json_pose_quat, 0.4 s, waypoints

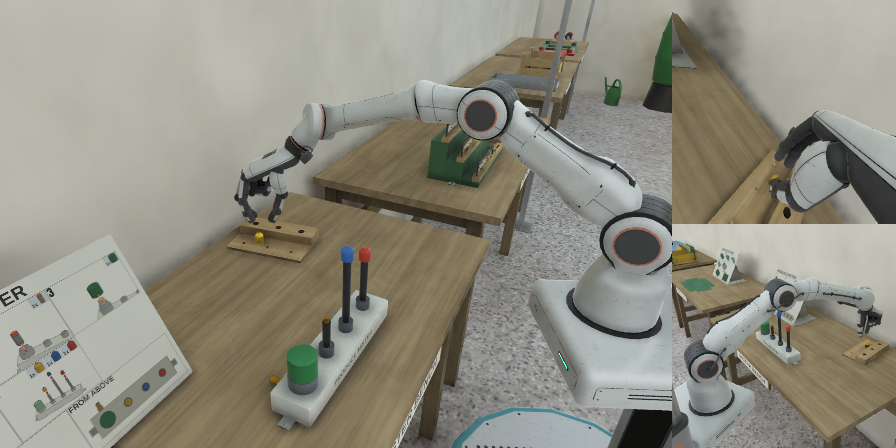R 825 -333 106, 7 3 -100, 100 -3 7, 30, tips 21 41 176, 34 93 178, 8 92 178, -14 57 94, -30 55 85. Base. Camera 585 794 697, 3 -88 -48, -100 -4 1
{"arm": {"position": [0.825, -0.333, 0.106], "rotation": [0.012, 0.715, 0.698, 0.035], "gripper": 0.030, "thumb": [0.021, 0.041, 0.176], "index": [0.034, 0.093, 0.178], "middle": [0.008, 0.092, 0.178], "ring": [-0.014, 0.057, 0.094], "little": [-0.030, 0.055, 0.085]}, "base": [0.000, 0.000, 0.000]}

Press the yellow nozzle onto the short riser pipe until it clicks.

{"arm": {"position": [0.844, -0.359, 0.066], "rotation": [0.020, 0.716, 0.697, 0.037], "thumb": [0.021, 0.040, 0.177], "ring": [-0.015, 0.058, 0.093]}}
